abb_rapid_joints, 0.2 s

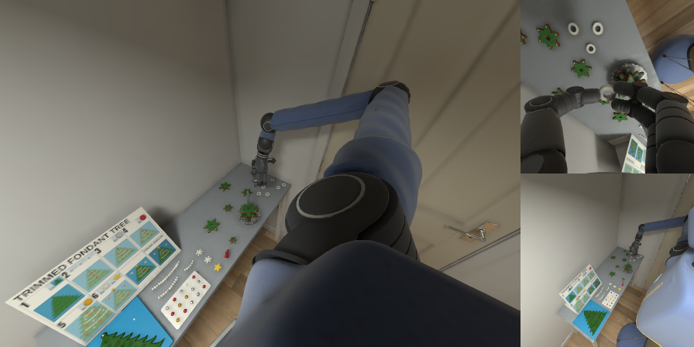R joints 53 93 -73 112 -61 0 -34, 517 -641 186, 12 16 -98, -79 61 0, 17, tips 0 -22 158, 15 18 160, -15 17 160. Torso joints 898. Base. Head -55 43. Camera 100 -80 899, 42 -60 -68, -82 -57 0
MoveAbsJ [52.9,92.7,-73.0,112.4,-61.2,-0.2,-34.1], vmax, fine, tool0;
g_MoveTo 16.7;
Set_thumb [0.0,-21.6,158.1];
Set_index [15.2,17.9,159.5];
Set_middle [-15.2,17.3,160.3];
Set_torso [897.8];
Set_base [0.0,0.0,0.0];
Set_head [-55.3,42.6];

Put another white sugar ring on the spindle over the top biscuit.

MoveAbsJ [54.4,93.4,-70.5,119.2,-64.3,-3.9,-11.1], vmax, fine, tool0;
g_MoveTo 1.8;
Set_thumb [0.0,-18.1,156.6];
Set_index [15.2,14.1,157.5];
Set_middle [-15.2,12.5,158.3];
Set_base [-0.1,0.0,0.0];
